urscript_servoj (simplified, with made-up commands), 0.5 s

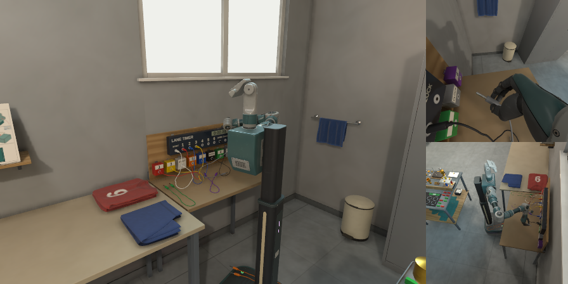R joints 120 77 -127 108 -117 101 -6, 462 -490 1012, 46 -22 -86, -68 -71 -18, 9, tips 14 34 124, 24 58 125, 6 58 125, -10 43 56, -22 42 51. Torso joints 706. Base. Camera -601 1145 1556, 59 -76 -26, -79 -61 0
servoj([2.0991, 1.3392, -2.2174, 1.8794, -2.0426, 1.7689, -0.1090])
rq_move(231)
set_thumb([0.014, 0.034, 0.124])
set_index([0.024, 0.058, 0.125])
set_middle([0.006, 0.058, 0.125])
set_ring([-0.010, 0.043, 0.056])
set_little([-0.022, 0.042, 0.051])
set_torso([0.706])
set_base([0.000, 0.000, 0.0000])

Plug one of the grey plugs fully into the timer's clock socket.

servoj([2.1126, 1.4825, -2.1698, 1.7360, -2.2033, 1.4342, -0.5492])
rq_move(255)
set_thumb([0.017, 0.053, 0.117])
set_index([0.022, 0.047, 0.121])
set_middle([0.005, 0.050, 0.121])
set_little([-0.021, 0.042, 0.051])
set_base([0.000, 0.000, -0.0001])
